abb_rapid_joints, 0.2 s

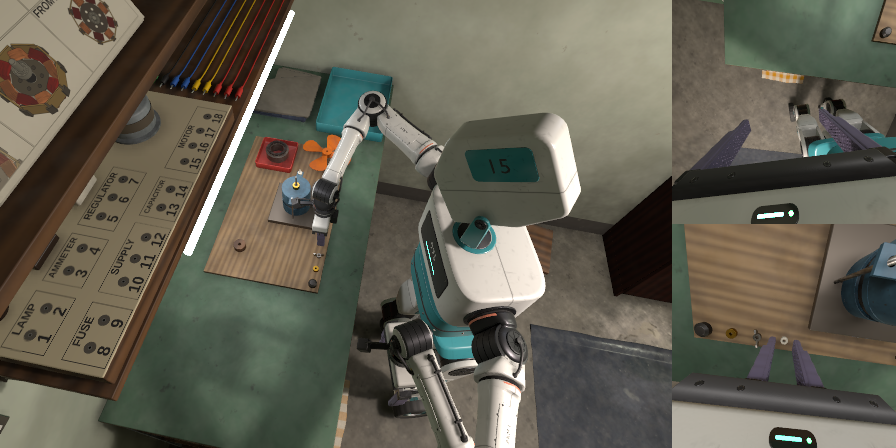R joints 100 58 -114 118 -93 73 -105, 390 -253 888, 0 0 -100, -26 -97 0, 32. L joints 114 67 -83 138 118 -101 75, 272 240 1080, 0 0 -100, 0 -100 0, 128. Torso joints 388. Base. Camera 484 462 2103, -10 -53 -84, -99 9 6
T_ROB_R: MoveAbsJ [99.6,57.6,-114.2,118.4,-93.1,73.3,-104.9], vmax, fine, tool0;
T_ROB_R: g_MoveTo 31.8;
T_ROB_L: MoveAbsJ [113.7,66.6,-83.5,138.0,117.8,-101.3,74.8], vmax, fine, tool0;
T_ROB_L: g_MoveTo 128.0;
Set_torso [387.5];
Set_base [0.0,0.0,0.0];

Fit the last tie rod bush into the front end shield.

T_ROB_R: MoveAbsJ [98.0,57.2,-114.7,117.9,-94.6,72.0,-104.6], vmax, fine, tool0;
Set_base [-0.1,0.0,0.0];
